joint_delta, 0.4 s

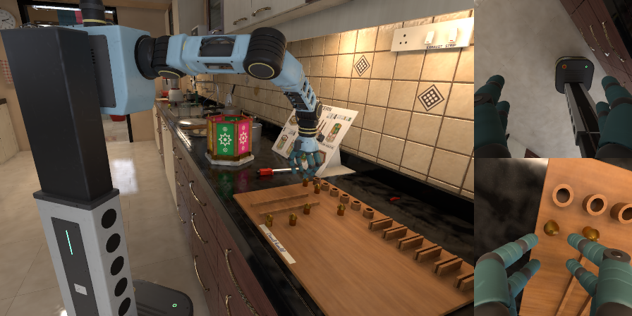R joints 69 101 -101 87 -83 58 -71, 287 -612 73, 1 0 -100, -58 -81 0, 34, tips 19 -25 131, 19 25 131, -19 25 131, -19 -25 131. L joints 127 67 -105 121 112 -99 144, 378 249 360, 0 0 -100, 0 -100 0, 112, tips 19 66 131, 19 -66 131, -19 -66 131, -19 66 131. Torso joints 789. Base. Camera -600 -662 415, 90 30 -32, 32 -95 1

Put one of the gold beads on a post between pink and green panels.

R500500502504498501505499i500500500m500500500r500500500
